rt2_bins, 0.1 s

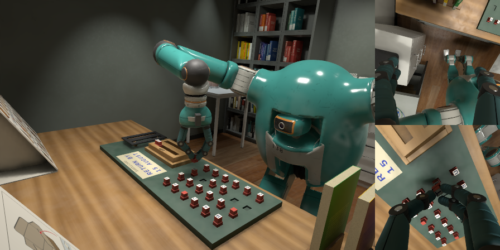R 461 -179 87, -6 1 -100, -74 67 5, 4, tips 0 -11 145, 12 13 147, -12 8 145. L 329 277 321, 0 -1 -100, -1 -100 1, 126, tips 0 75 145, 12 -74 147, -12 -74 147. Base. Camera 1002 219 376, -75 -60 -29, -63 77 4

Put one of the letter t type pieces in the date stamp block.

0 124 108 128 128 128 128 255 128 128 128 128 128 128 128 128 128 128 128 128 128 128 128 0 128 128 128 128 128 128 128 128 128 128 128 128
